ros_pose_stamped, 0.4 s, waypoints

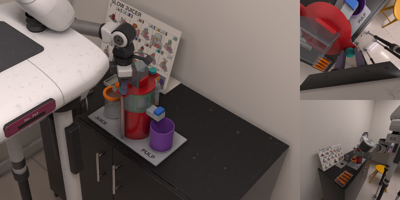R 486 -2 264, 0 0 -100, -62 -78 0, 27. Base. Camera -380 -844 1267, 58 48 -66, 67 -74 5
pose: {position: {x: 0.4858, y: -0.0017, z: 0.2638}, orientation: {x: -0.944, y: 0.329, z: 0.003, w: 0.001}}
gripper: {position: 0.0274}
base: {forward: 0.0000, left: 0.0000, turn_left: 0.000}

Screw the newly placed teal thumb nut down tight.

pose: {position: {x: 0.4859, y: -0.0008, z: 0.2638}, orientation: {x: -0.686, y: 0.728, z: 0.002, w: 0.003}}
gripper: {position: 0.0224}
base: {forward: 0.0000, left: 0.0001, turn_left: 0.000}
